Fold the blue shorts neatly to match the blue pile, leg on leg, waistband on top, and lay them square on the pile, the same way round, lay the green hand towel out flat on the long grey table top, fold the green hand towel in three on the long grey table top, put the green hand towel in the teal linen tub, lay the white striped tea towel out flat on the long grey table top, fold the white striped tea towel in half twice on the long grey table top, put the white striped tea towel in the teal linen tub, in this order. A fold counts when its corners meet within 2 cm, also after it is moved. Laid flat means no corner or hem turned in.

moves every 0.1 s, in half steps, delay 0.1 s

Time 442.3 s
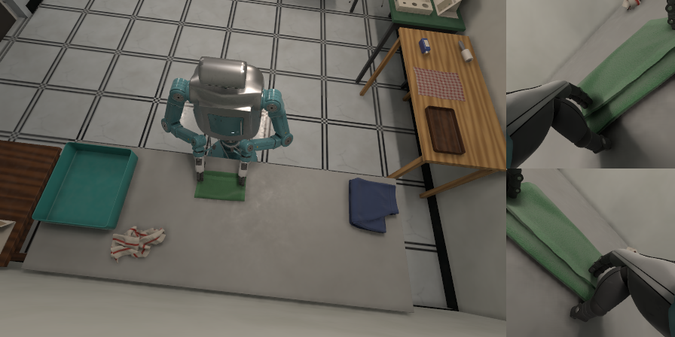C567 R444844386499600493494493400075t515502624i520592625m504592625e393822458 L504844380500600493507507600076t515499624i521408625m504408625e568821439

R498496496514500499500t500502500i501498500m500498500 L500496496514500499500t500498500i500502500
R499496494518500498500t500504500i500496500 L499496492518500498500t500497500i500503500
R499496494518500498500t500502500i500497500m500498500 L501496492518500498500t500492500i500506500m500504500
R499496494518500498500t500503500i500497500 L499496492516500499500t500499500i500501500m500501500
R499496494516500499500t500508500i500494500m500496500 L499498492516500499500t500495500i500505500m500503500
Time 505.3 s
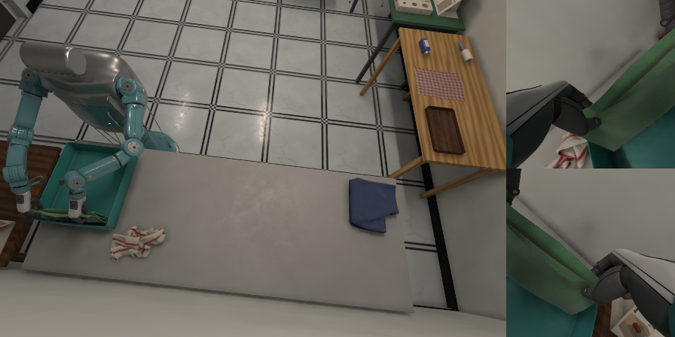C567 R258806318501600492490492401005t516539623i521558625m504559625e224779407 L311806312497600492510508599004t517462623i521443624m504443624e364777392

R500510500
hold
hold
R500500500 L500500500
hold
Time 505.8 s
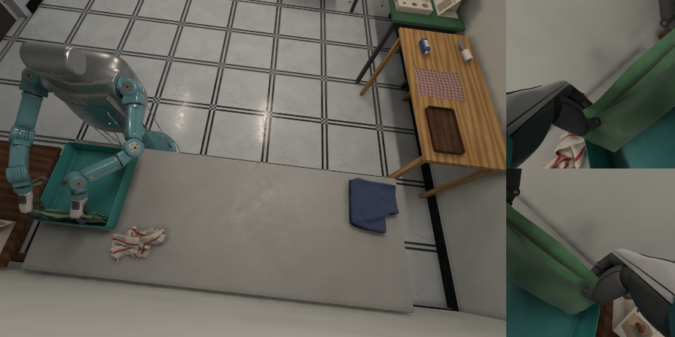C567 R258808318501600491490491401005t516539623i521558625m504559625e224780407 L311808312497600491510509599004t517462623i521443624m504443624e364779393

hold
hold
hold
hold
hold
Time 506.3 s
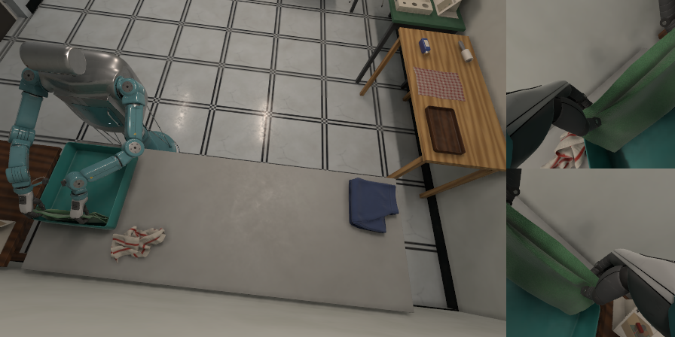C567 R258808318501600491490491401005t516539623i521558625m504559625e224780407 L311808312497600491510509599004t517462623i521443624m504443624e364779393

R500500502
R501504506498500500500 L501502506498500498500e510500501
R501508512496500502500 L501506512496500498500
R502510518494500503500 L502512518494498499500
R500514522494500503500 L502516522494500499500
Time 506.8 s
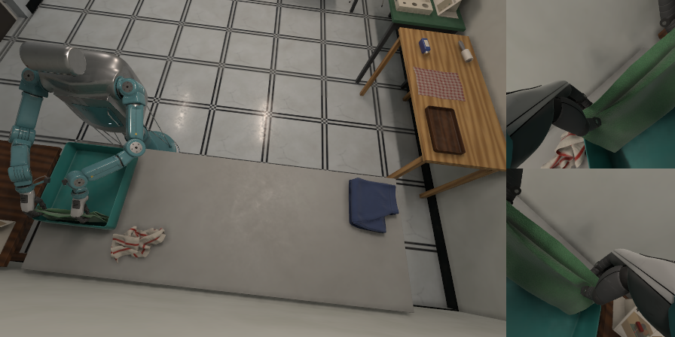C567 R258809319500599489490489401005t516539623i521558625m504559625e223782408 L312809314498599489510511599004t517462623i521443624m504443624e366780393

R501518528492500503500 L502518526492500499500
R503518530492500503500e476524522 L501518530492500501500
R503520530492500501500e476522522 L501520532492500501500
R501520530492500501500 L503520530492500499500
R503522532492500501500 L503522530490500499500
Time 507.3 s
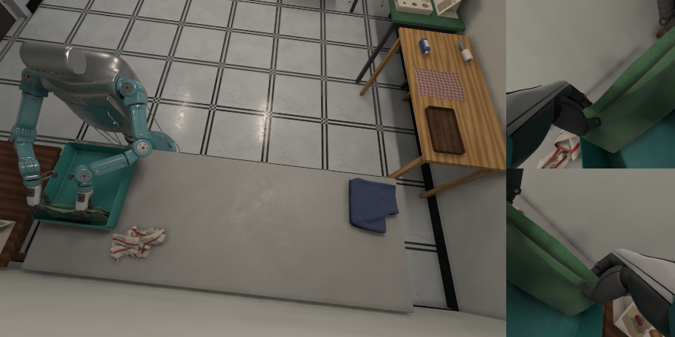C567 R258813325498598483490483402005t516539623i521558625m504559625e217788414 L312813320498598483510517598004t517462623i521443624m504442624e372786397

R503520530490500501500 L503520530490500501500
R503520530490500501500 L503520530492500501500
R503520530490500501500 L503520530492500501500
R503522528492500501500 L503522530492500501500
R503522528492500501500 L503522528492500501500m500505498
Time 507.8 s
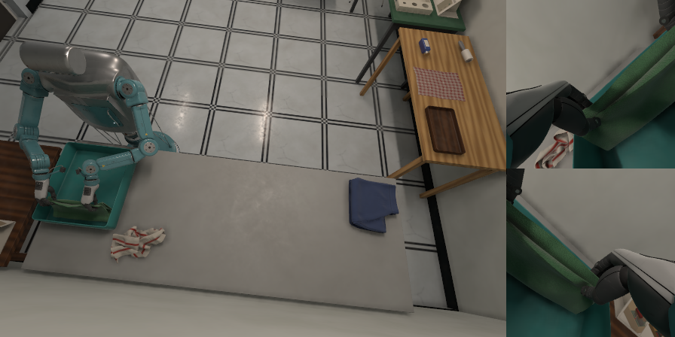C567 R259819334498596473491473404005t516539623i521558625m504560625e213796421 L313819329498596474510526596004t517461623i521443625m504442624e377793402

R503524528492500501500 L503522528492500501500
R502524526494500501500 L502526526494500501500
R500526524496500500500 L502528524494500501500
R502526524496500500500 L502526524e514514517
R502528522496500500500 L504528522496500500500e513512515
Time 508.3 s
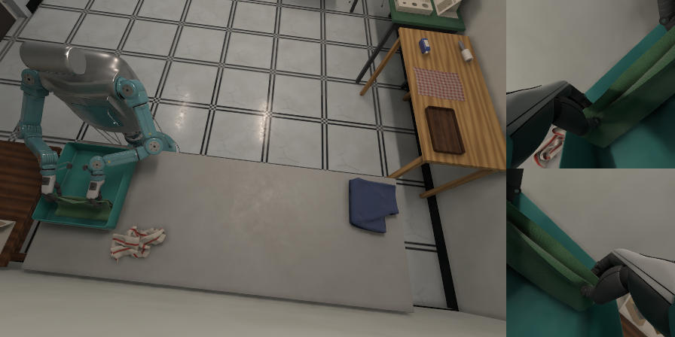C567 R259825341497595468491468406005t516539623i521558625m504560625e210801428 L313825335497595468509532594004t517461623i521443625m504442625e381799408

R502528522496500500500 L504528522496500500500
R502530520496500502500 L502530520496500500500
R502530520496500500500e494512519 L502530520496500500500
R502530518496500500500e494510519 L502532518496500500500
R501532516496500500500e498512520 L501532516496500500500
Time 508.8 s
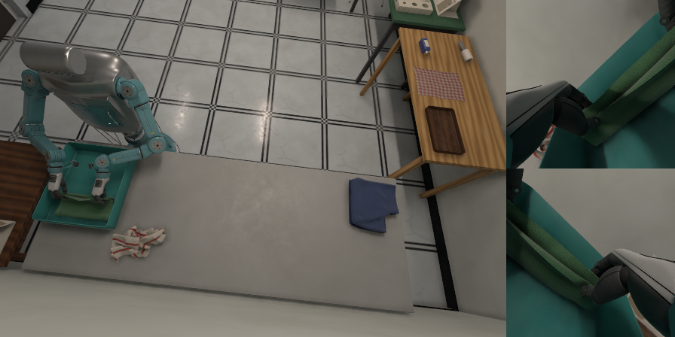C567 R260832346496594465491465407005t516539623i521558625m504560625e208805433 L314832340496593465509536593004t517461623i521443625m504442625e384803412

R501532514494500501500e500514520 L501532516496500500500
R501532516 L501532516496500500500
R502528518496500500500 L502528518496500500500
R502522520496500500500 L502522518496500500500
R500516518 L502516518496500500500
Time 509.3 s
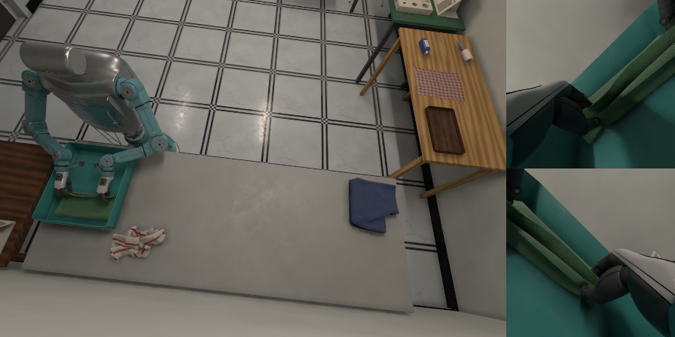C567 R261840350496592461491461409005t516539623i521559625m504560625e208809438 L314841345496592461509539592004t517461623i521443625m504442625e385807417

R499512512498500500500 L501512514
R501508506
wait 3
L500500500500500500500
hold
hold
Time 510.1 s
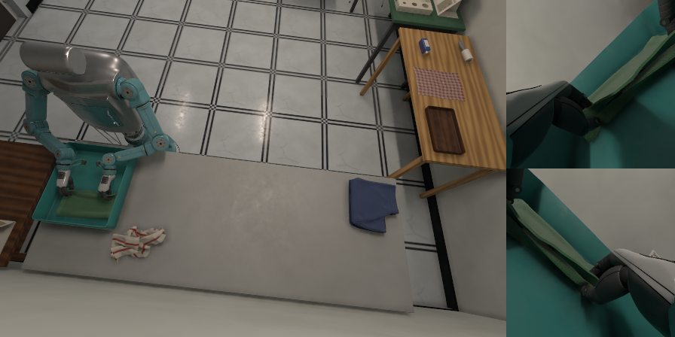C567 R261842353496591459491459409005t516539623i521559625m504560625e208810441 L315842347496591459509541591004t517461623i521443625m504442625e386809420

hold
L500500500
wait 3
R500502500504500500500 L500504500502500500500
R498502500506500499500 L500506500506500497500t500486495i500511496
R498500500510502499500t501513495i500489496 L500504502508500497500t500488496i500509497m500504498
R498500500512502499500t501512496m500495498 L500502504510500499500t500489496
R500500502514500499500t501508497i499492497m500496498 L500502504510500499500t499493498i499506498m501502499
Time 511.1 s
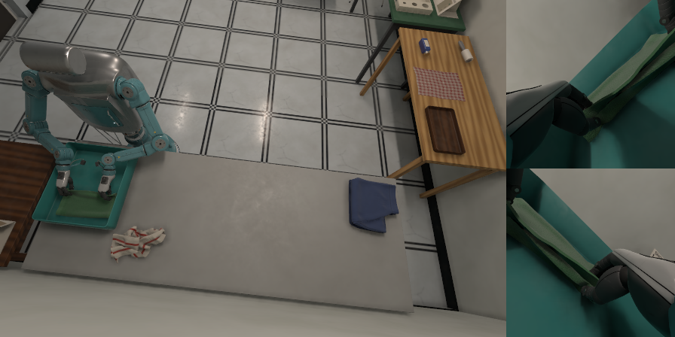C567 R261842353496592462491462408005t516539623i521559625m504560625e208810440 L315842347497592461509539592004t517461623i521443625m504442625e386808419

R500500502516500499500t500499500i499499499m500500499 L500502504512500499500t499500500i499500500m501499500
R500500502514500499500t499492501i500504500m500503500 L500502504512500499500t498507501i500495501m500496501
R500500502512500499500 L500502504510500499500i500496500m500498500
R500498502512500499500t499489501i500507501m500506501 L500500504510500499500t498510500i501492500m500494500
R500498502510500499500t500494501 L500500502510500499500t499505500i500496500m500497500
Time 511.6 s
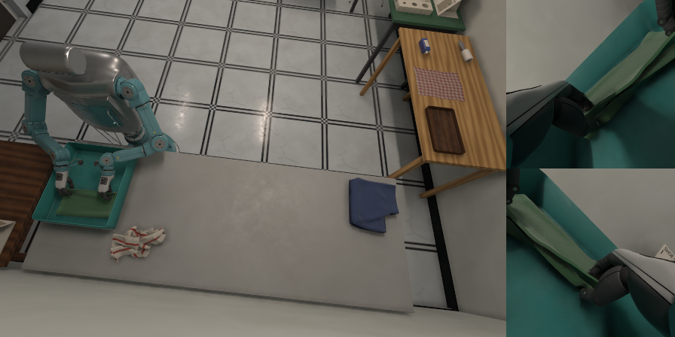C567 R261842354498597474490474404014t515533624i521562625m504562625e208808437 L315842349497595470510530595013t516467624i521439625m504438625e385807418

R498498502508500499500t500494500i500508500m501508500 L500500502508500499500t499507500i500491500m500492500
R500498504506500499500t500499500i500504500m500503500 L500500504506500499500t500502500i500494500m500495500
R500498504506500499500t500495500i500505500m500505500 L501500506506500499500t500506500i500490500m500491500
R500500504t500498500i500501500m500501500 L500500504506500499500t500503500i500494500m500495500
R500500504504500500500t500494500i500504500m500505500 L500500504506500499500t500506500i500491500m500492499
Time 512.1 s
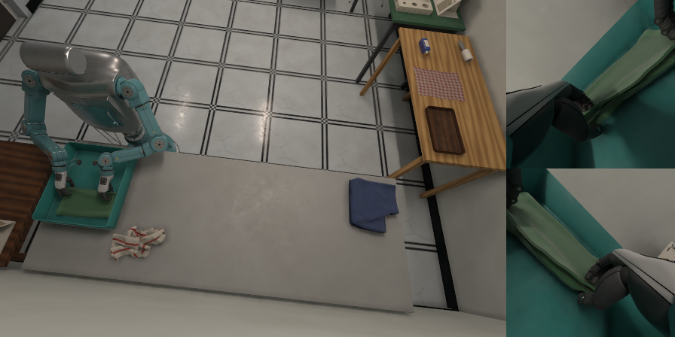C567 R261842355498598481490481402029t515526624i521570625m504569625e208807436 L315842350498597476510524597029t515474624i521430625m504430625e385807417

R501500506t500498500i500501500m500502500 L501500506
R503498506504500500500t501494500i500505500m500506500 L501498506504500500500t501506500i500492500m500492500
R501500506t501498500i500502500m500502500 L501498506504500500500i500496500m500498501
R501498506502500500500t500493500i500506500m500506500 L498498504504500500500t500506500i500499500m500499501
R501498506504500500500t500498500i500502500m500501500 L499498506506500499500t500505500
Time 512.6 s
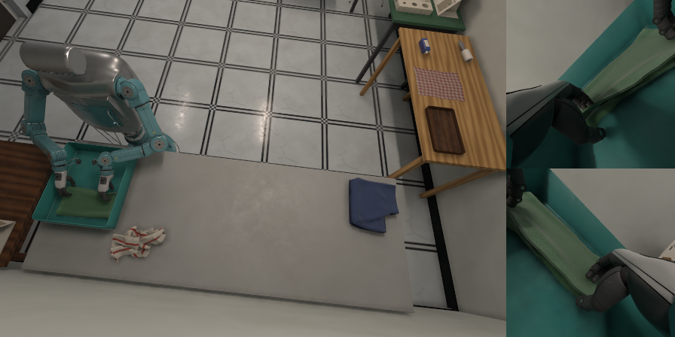C567 R261841357498599485490484402042t515519624i521575625m504576625e208807436 L315842352498598481510519598048t515482624i521418625m504419625e385806416

R501490506506500499500t500493500i500506500m500506500 L501492506506500499500t500506500i500499500m500498500
R501484506506500499500t500498500i500501500m500501500 L500484504506500499500t500503500i500499500
R500476504t500495500i500505500m500505500 L502476502t500503500i500498500m500497500
R498470502502500500500 L502470502
R496468500 L504468502502500500500m500499500
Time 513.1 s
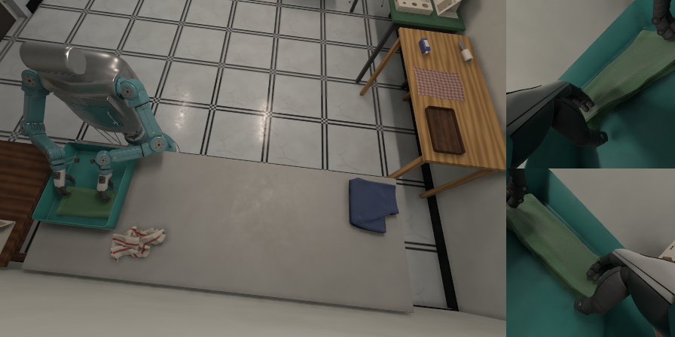C567 R261838358499599488490488401052t515513624i521580625m504580625e208806435 L315838353499599485510515598056t515488624i521418625m504418625e385805415

R494470501 L506468499
R492472501e489486489 L508472499e507486487
R490476501e489486491 L508476499e509486489
R492482501 L508482499
R494484501 L506486499
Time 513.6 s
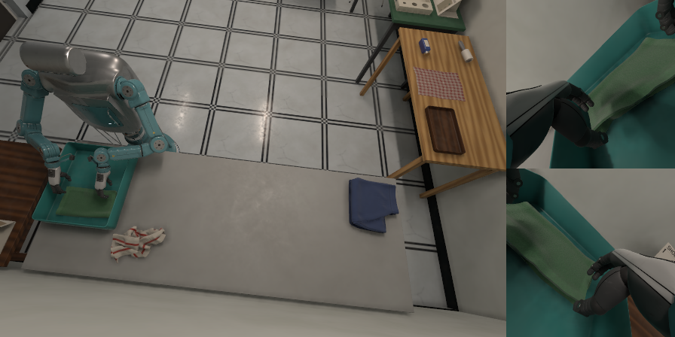C567 R260831359499599489490489401058t515511624i521583625m504583625e206803432 L317831353499599486510514599058t515490624i521417625m504417625e386802412

L504492500
hold
hold
hold
L496502500t500499500i500501500m500501500
L492504501502500500500t500498500i500502500m500502500
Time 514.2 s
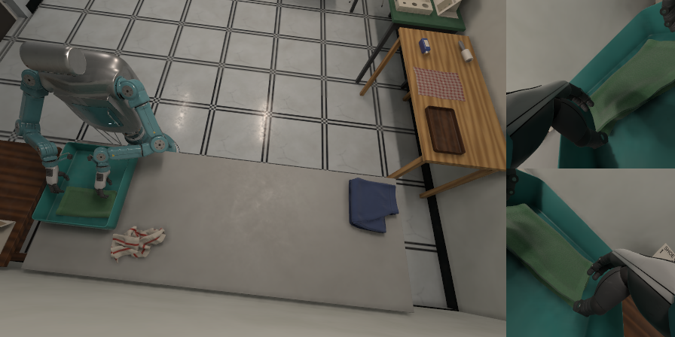C567 R259829359499599489490489401058t515511624i521583625m504583625e205803432 L318829353499599486510514599058t515490624i521417625m504417625e387801412

L490504501504500500500t500495500i500503500
L488504501506500499500t500498500m500502500
L486506501506500499500t500496500i500503500
L484510503506500499500t500491499i500506500m500504499
L488514505506500499500t500499500i500501500m500501500
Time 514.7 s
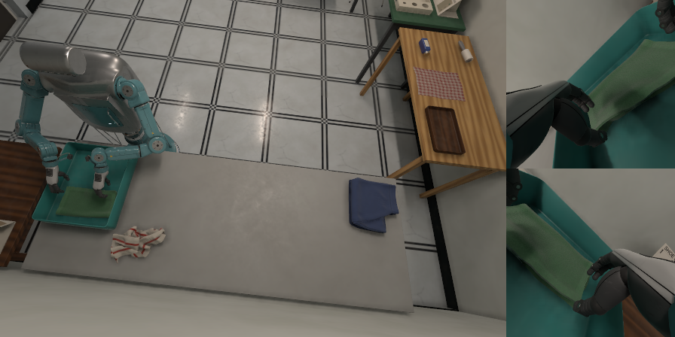C567 R259829359499599489490489401058t515511624i521583625m504583625e205803432 L315830353499599490510510599052t515486624i521420625m504419625e384802411

L490514505506500499500t500502500m500501500
L495516507506500499500
L497518506504500500500
L499518508504500500500
L501516508
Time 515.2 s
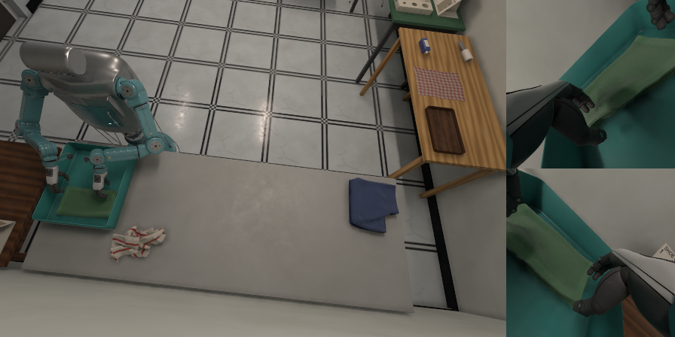C567 R259829359499599489490489401058t515511624i521583625m504583625e205803432 L313834355500600495510505599049t515485624i521421625m504421625e381803411

L501516508502500500500
L501516510502500500500
L501514512504500500500
L501514512
L501512510
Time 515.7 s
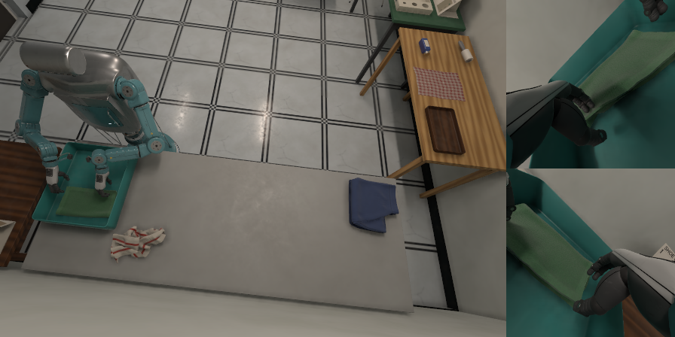C567 R259829359499599489490489401058t515511624i521583625m504583625e205803432 L313838357500600497510503599049t515485624i521421625m504421625e382805413

L501512510
L501510508
L501508506
hold
hold
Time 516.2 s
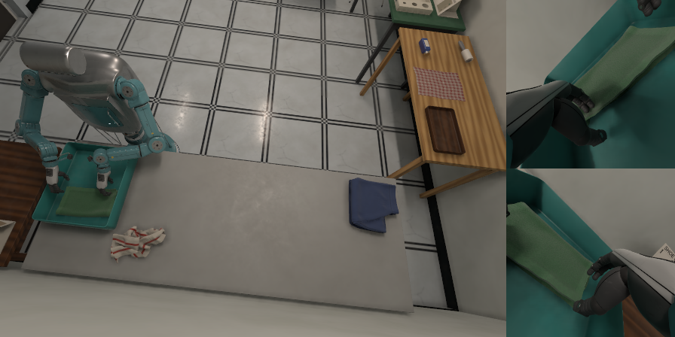C567 R259829359499599489490489401058t515511624i521583625m504583625e205803432 L313841360500600498510502599049t515485624i521421625m504421625e382806414

L500502500
Lm500499500
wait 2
L500494500
L500486500
L500480500
L500474500
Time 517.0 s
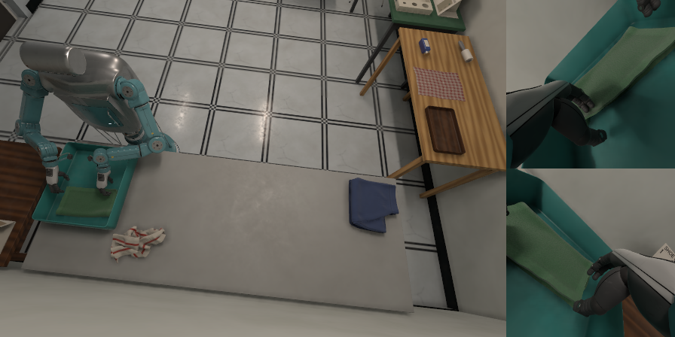C567 R259829359499599489490489401058t515511624i521583625m504583625e205803432 L313840360500600498510502599050t515485624i521421625m504420625e382806414

L502470502
L504468504498500500500
L507470509494500501500e512490497
L509472513490500501500m500501500e518492500
L512476517488500501500
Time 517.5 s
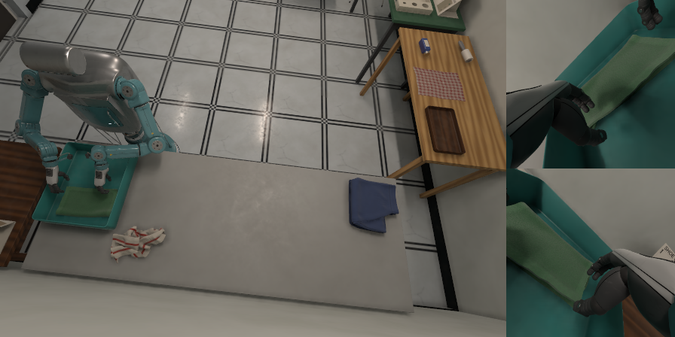C567 R259829359499599489490489401058t515511624i521583625m504583625e205803432 L314833361500600497510503599050t515485624i521421625m504420625e383804413

L512480517490500501500
L509484515492500501500
L507490511494500501500
L505494506496500500500
hold
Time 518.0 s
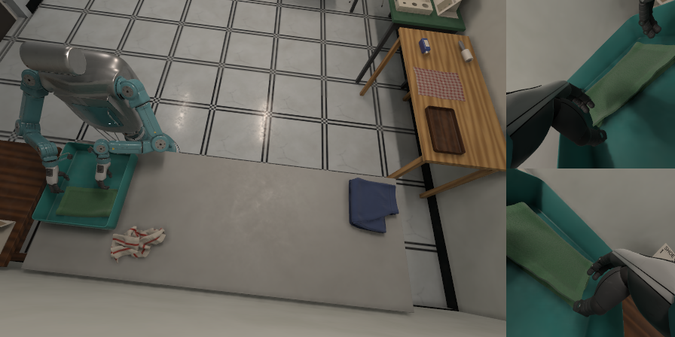C567 R259829359499599489490489401058t515511624i521583625m504583625e205803432 L316827365499599488510512599049t515485624i521421625m504421625e388804414

hold
hold
R500488500 L500490498
R500476500 L500480496
R500462498498500500500 L499468494
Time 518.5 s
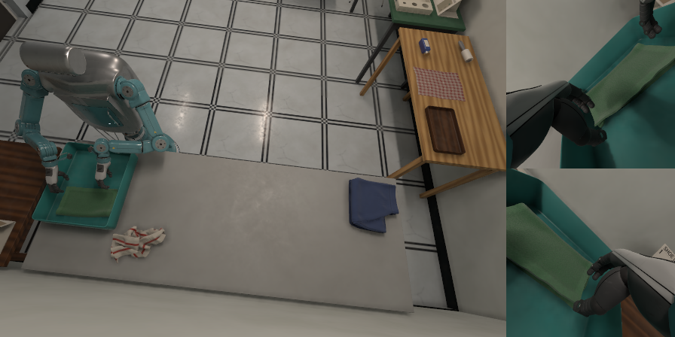C567 R259827359499599489490489401058t515511624i521583625m504583625e205802432 L317826365499599486510514599049t515485624i521421625m504421625e388803414

R500454498496500502500 L499460490498500500500
R500446496496500502500 L499452484
R502442496496500500500 L500448478498500500500
R499442492496500498500 L501446472498500500500
R499446490496498498500t500501500i500499500m500499500 L503448468496500502500
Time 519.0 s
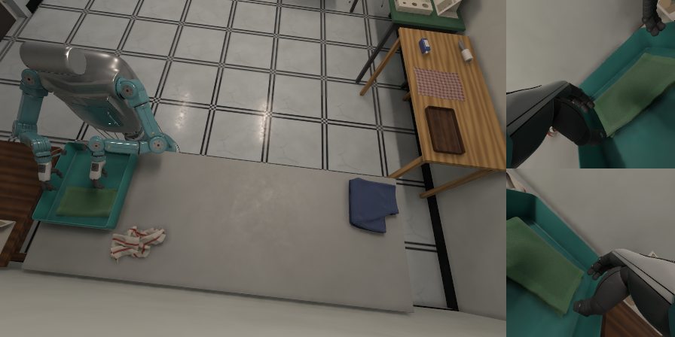C567 R259814358498599485490485402058t515511624i521583625m504583625e206799428 L317814361498599485510515598049t515485624i521421625m504421625e386800410

R495452486496498498500 L509454463496500504500e504472480
R492456481496500496500t500502500i500498500m500498500 L516460458497500506500
R488464477495500494500t500505500i500498500 L524464454497500506500
R488468475495500492500t500502500i500498500m500498500e489482495 L526468453497500508500
R486476475495500492500t500503500i500498500 L526474455497500508500
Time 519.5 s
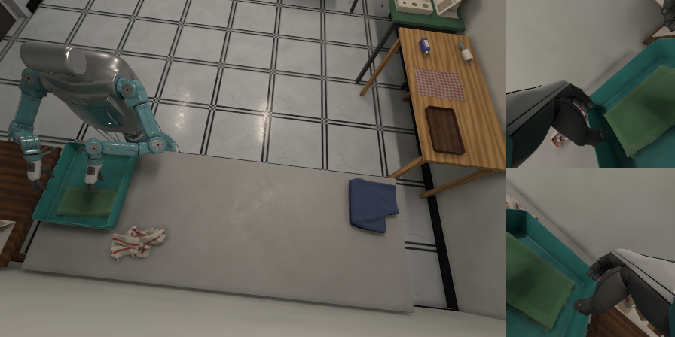C567 R257802353502598481490482402053t515514624i521581625m504581625e206794424 L320803350494598482509518598049t515485624i521421625m504421625e387793405

R486482477495500492500t500507499i500495499m500496499 L522482460497500508500
R488488481497500492500t500499500i500499500m500499500 L519488468497500506500
R493492485497500494500t500498500 L516490474497500506500
R495496492
L504498496
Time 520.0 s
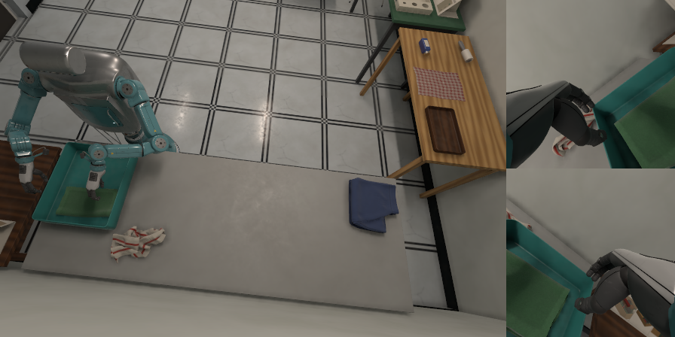C567 R254798348508597479489479403049t515515624i521579625m504579625e204792423 L325798341488597480508521597049t515485624i521421625m504421625e391790405

L500500500
R500500500
hold
hold
hold
L498502502
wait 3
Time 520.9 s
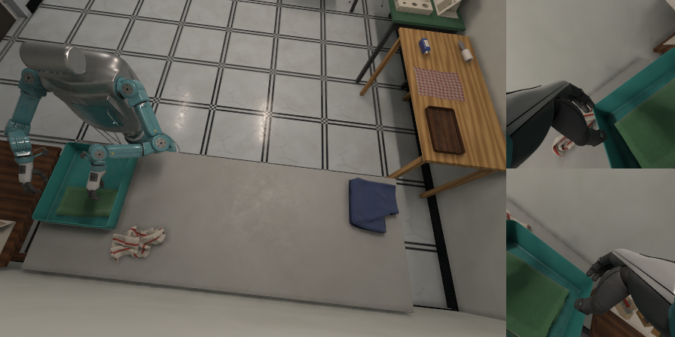C567 R254798348508597478489479403050t515515624i521579625m504579625e204792424 L325799341487597480508521597049t515485624i521421625m504421625e391791405

B500502500
B502510500
B504521500
B506531500
B507541500
B508549500
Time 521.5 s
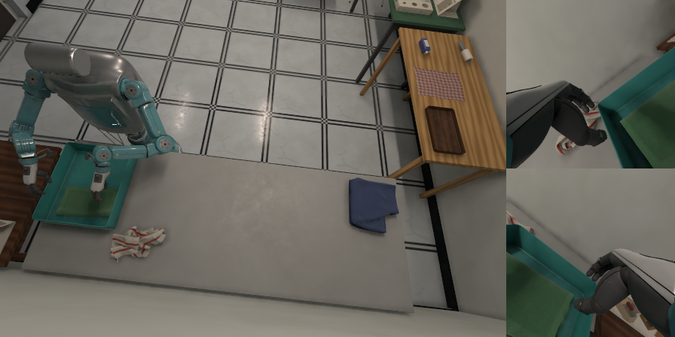C567 R262798345508597478489479403050t515514624i521579625m504579625e211792421 L332799339488597480508521597049t515485624i521421625m504421625e398791403

B510556499
B511561499
L502500498 B511564500
B511566500
B512566500
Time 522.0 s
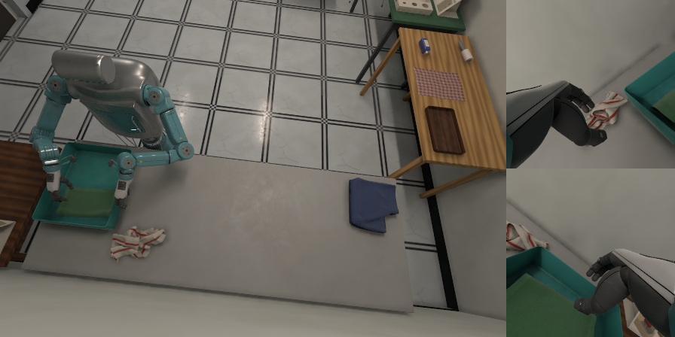C567 R292798337508597478489479403050t515514624i521579625m504579625e241792413 L362799330487597480508521597049t515485624i521421625m504421625e428791395

B512563500
B511559500
B509554499
B508547499
B506538500
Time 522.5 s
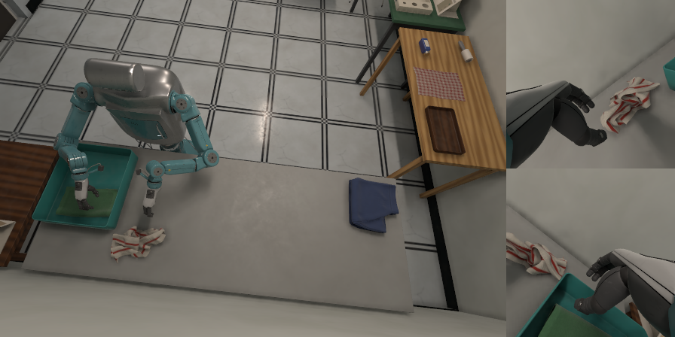C567 R324798328507597478489479403050t515514624i521579625m504579625e274792404 L395799321487597480508521597049t515485624i521421625m504421625e461791385

B505528500
B503518500
B502508500
hold
hold
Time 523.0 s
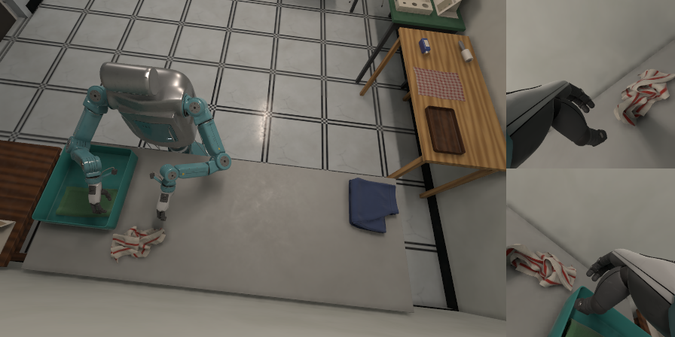C567 R338798324507597478489479403050t515514624i521579625m504579625e288792400 L409799317487597480508521597049t515485624i521421625m504421625e475791381

hold
hold
hold
hold
R496500502500498500500 L490506497502498500500
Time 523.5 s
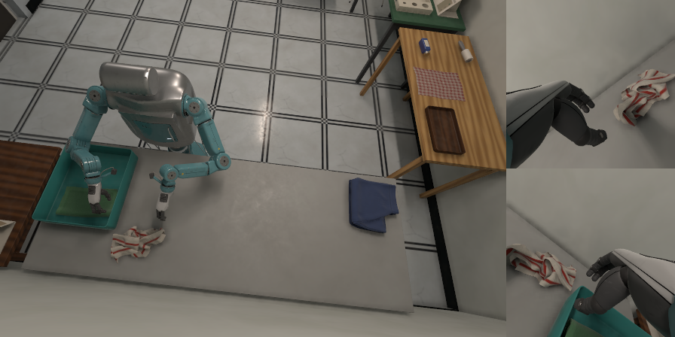C567 R337798324508597478489479403050t515514624i521579625m504579625e287792400 L408799317487597480508521597049t515485624i521421625m504421625e474791381

R493498507 L481512494t500499500
R487498511498496498500 L471518491504496500500i500501500m500501500
R485498513498494496500 L465522487506494499500t500498500i500502500m500502500
R481498516498492496500 L458530486508492497500t500496500i500503500m500501500
R478496518496492496500 L456534484508492497500t500498500i500502500m500502500
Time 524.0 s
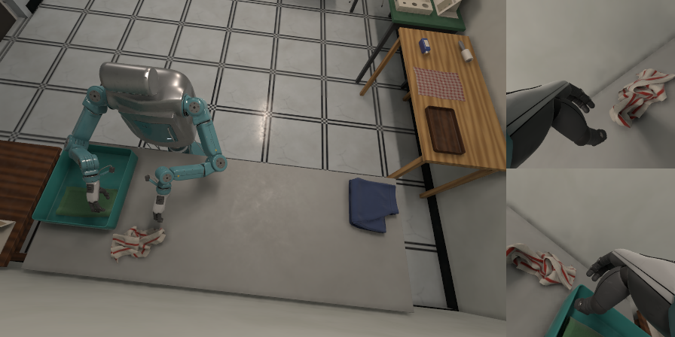C567 R336798326509597478491478403050t515514624i521579625m504579625e284792403 L404801316488598482506519598048t515485624i521421625m504421625e468792379

R478496520496490496500 L456538484508492497500t500497500i500502500m500501500
R478496522498490496500 L458538484506492497500t500493499i500504500m500503500
R476496522498490496500 L460540486508492497500t500499500i500501500m500500501
R476496524496488496500 L460542486508492497500m500501500
R474494525496488496500 L462544486508492497500
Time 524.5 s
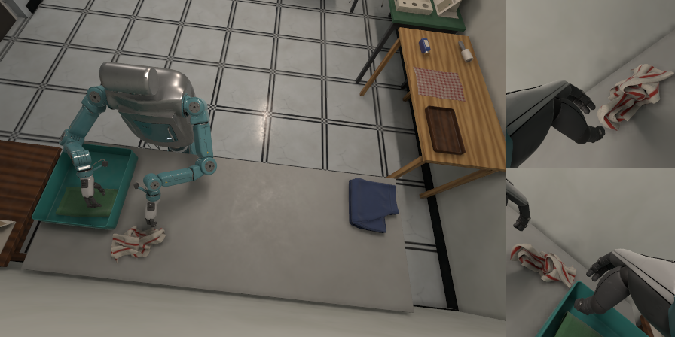C567 R330797331514596476498476403050t515514624i521579625m504579625e276792411 L393811312492599488499511599039t515479624i521426625m504424625e455793376

R474494527496488496500 L467546487508492497500
R474494527496488496500 L469548487508492495500
R475496529496488496500 L471550487508494495500
R473496529495486494500 L473550487508494495500i500501500m500501500
R475494531495486494500 L475550488508494495500
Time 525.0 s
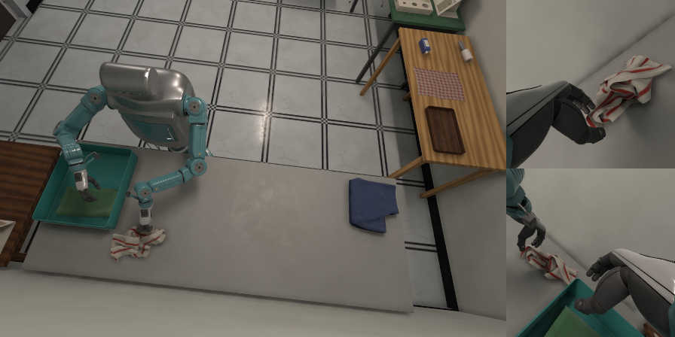C567 R323795338520594473509471405050t515514624i521579625m504579625e267790423 L383825308496600497492503600041t515481624i521425625m504425625e442793376

R477492528496488496500 L477548490506494495500
R478494526496488496500 L481544492506494497500
R482496522496490496500 L487536491504496498500e474488497
R485498515498492498500 L491526493504496498500e483484494
R493498509 L496514496e492490497
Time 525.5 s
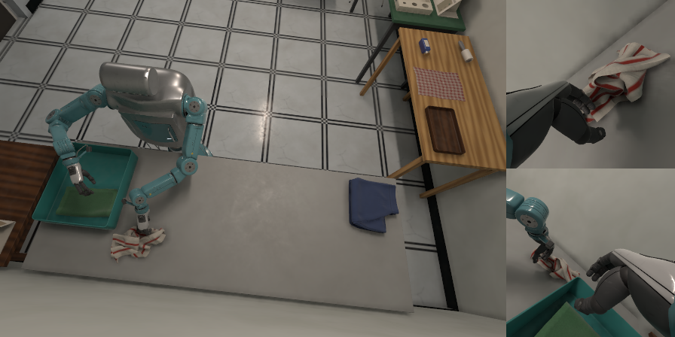C567 R318794345527592472518467407050t515514624i521579625m504579625e259784436 L378836306499600503487497599040t515481624i521426625m504426625e431791376

R498500502
hold
hold
L502500500496500500500
L504500498492500499500t500496500i500502500m500501500
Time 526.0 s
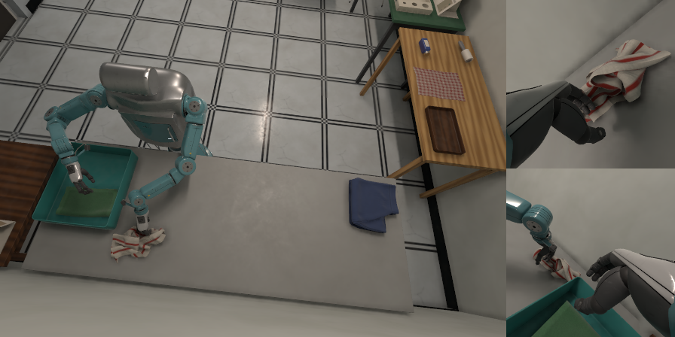C567 R317793347528592472520466408050t515514624i521579625m504579625e258782438 L377838305500600504485496599040t515481624i521426625m504426625e430790376

L504502496488500497500t500499500i500501500
L504502496484500498500t500496500i500502500m500501500
L504502496482500498500t500499500m500502500
L506502495480498498500t500497500i500502500m500501500
L504502496480498498500t500500501m500501500
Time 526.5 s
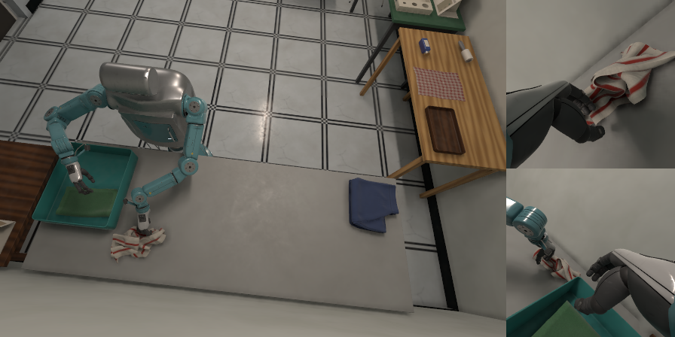C567 R317793347528592472520466408050t515514624i521579625m504579625e258782438 L378839304502599490485510598035t515478624i521428625m504427625e433793377

L503504494480500498500t500497500
L505506493480500496500t500492498i500505499m500503499
L505508493478500496500t500499499i500499500m500501500
L502512496482500498500t500496499i500501500
L502516498486498499500t500503501m500501501
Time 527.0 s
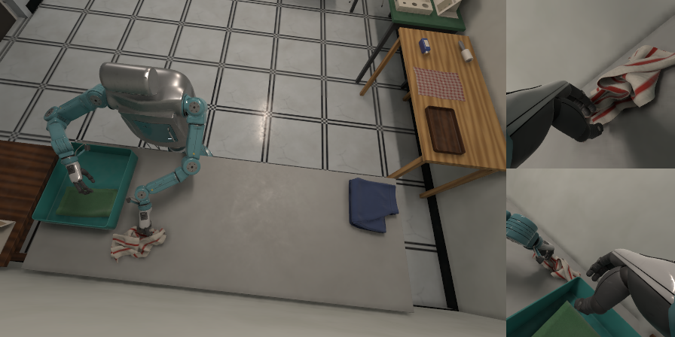C567 R317793347528592472520466408050t515514624i521579625m504579625e258782438 L379840302505596473485528595027t515472623i521431625m504429624e435796379

L500516498490500499500t500501500i500500501m500500501
L500516500494500499500t500495499i500504499m500502499
L500512500t500500501i500499500m500501500
L500510500t500496499i500503499m500502499
Lt500504501i500499501m500501501
